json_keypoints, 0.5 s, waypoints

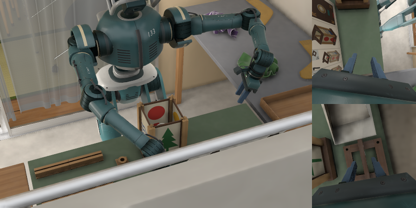R 622 -44 93, 1 38 -92, 100 -2 0, 44. L 384 361 188, -12 -32 -94, -94 34 0, 42. Base. Camera 1559 -474 1378, -70 27 -66, 36 93 0
{"right": {"points": [621.8, -89.5, 203.6, 590.5, -43.1, 92.8, 654.4, -44.1, 92.7]}, "left": {"points": [398.1, 398.8, 301.1, 354.7, 371.3, 188.3, 413.3, 350.1, 188.1]}, "base": [0.0, 0.0, 0.000]}

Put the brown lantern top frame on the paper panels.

{"right": {"points": [619.6, -87.9, 160.5, 588.6, -41.6, 49.5, 652.5, -42.7, 49.6]}, "left": {"points": [398.1, 398.7, 301.2, 354.6, 371.2, 188.3, 413.2, 350.0, 188.2]}, "base": [-0.2, -0.1, 0.000]}
